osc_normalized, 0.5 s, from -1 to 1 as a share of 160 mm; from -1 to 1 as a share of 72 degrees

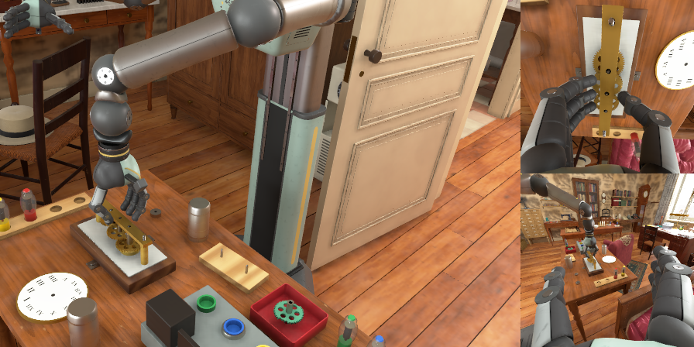R 536 -347 357, 41 91 -7, 91 -40 8, 126, tips 0 -75 145, 23 74 147, 0 74 147, -23 74 147. L 630 176 111, -2 1 -100, 100 -2 -2, 31, tips 0 25 145, 23 -24 146, 0 -24 146, -23 -24 146. Base. Camera 1090 978 791, -64 -57 -52, -71 70 10

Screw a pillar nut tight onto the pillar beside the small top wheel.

[0.000, 0.000, 0.000, 0.000, 0.000, 0.000, -1.00, 0.000, 0.000, 0.000, 0.000, 0.000, 0.000, 0.000, 0.000, 0.000, 0.000, 0.000, 0.000, 0.001, 0.000, 0.079, 0.000, 0.000, 0.000, 0.30, 0.000, 0.016, -0.001, 0.000, -0.018, 0.000, 0.000, -0.017, 0.000, 0.000, -0.018, 0.000, 0.000, 0.000, 0.000]
